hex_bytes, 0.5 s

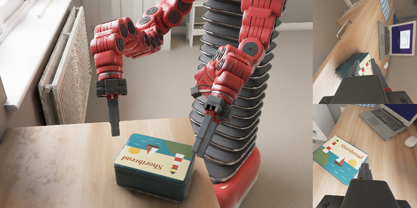R -106 496 635, 11 75 -65, -98 0 -17, 0. L 108 509 577, -43 62 -66, -41 -78 -47, 32. Camera 622, 0 54 84, 100 0 0

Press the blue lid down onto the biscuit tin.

8727E48D37F07F6818FFF7517AE7C6A2A981B82C53
